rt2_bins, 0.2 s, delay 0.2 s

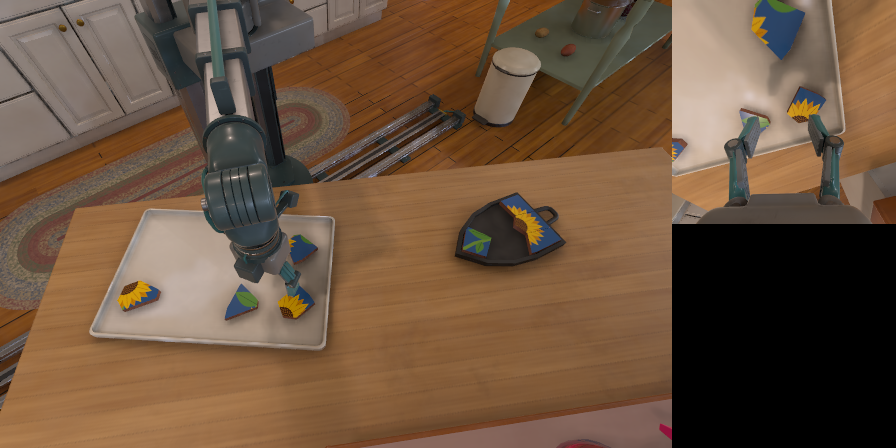R 732 -306 78, 0 0 -100, 86 51 0, 62. Camera 1006 -381 627, -45 35 -82, 62 78 -1

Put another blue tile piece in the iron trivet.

0 126 123 122 128 128 128 91
